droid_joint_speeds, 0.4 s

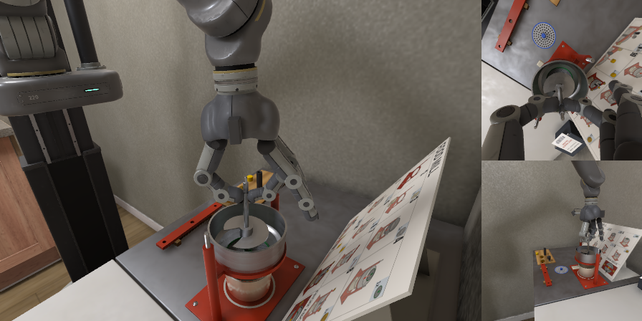R joints 0 50 22 85 -37 54 -28, 677 165 196, 3 2 -100, 73 68 4, 3, tips 0 -16 157, 30 94 177, 0 11 159, -30 98 176. Torso joints 899. Base. Camera 943 -73 426, -69 59 -41, 67 74 -5

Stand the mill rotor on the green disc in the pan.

[0.05, 0.09, 0.01, 0.04, 0.08, -0.20, 0.12, 1.00, 0.000, 0.000, 0.000, 0.000, 0.000, 0.000, 0.000, 0.000, 0.000, 0.000, 0.000, 0.000, 0.000, 0.000, 0.000, 0.000]
